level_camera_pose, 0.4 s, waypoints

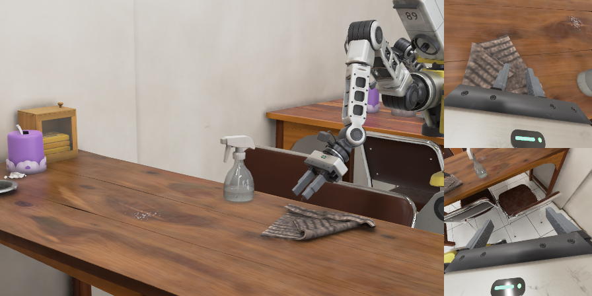R 502 299 2513, -77 55 -32, -44 -10 89, 110. L 211 502 1781, -67 64 -37, -49 0 87, 34. Camera 583, 0 21 98, 100 0 0
R625575878423555468456490589110 L553625695433564463451500587034

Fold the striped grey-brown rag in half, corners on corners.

L555630689438564455441500581034
